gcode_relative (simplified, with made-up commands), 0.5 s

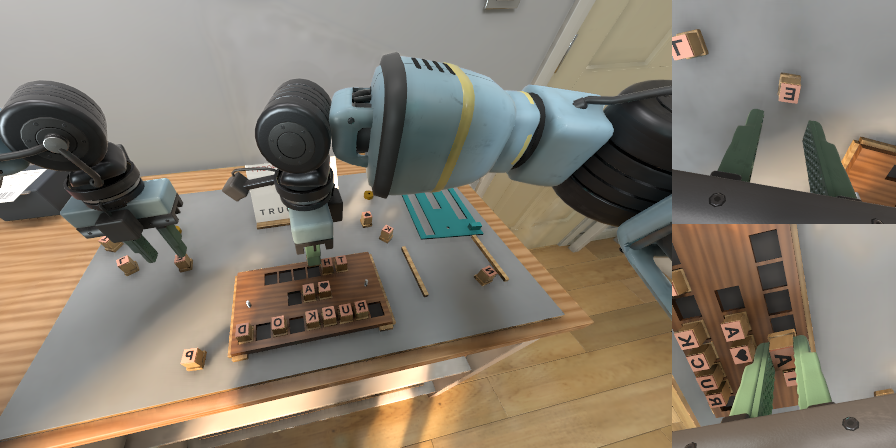R 456 38 904, 0 0 -100, 98 22 0, 17. L 459 279 903, -1 0 -100, 25 -97 0, 34. Base. Head 0 47. Camera 220 0 1224, 68 0 -73, 0 -100 0

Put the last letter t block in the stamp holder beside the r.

T1 G91 G1 X-0.6 Y1.5 Z-2.6 A-0.1 B-0.1 C-0.9 S0.0
T2 G91 G1 X46.7 Y119.9 Z-1.4 A0.4 B0.0 C45.8 S34.3
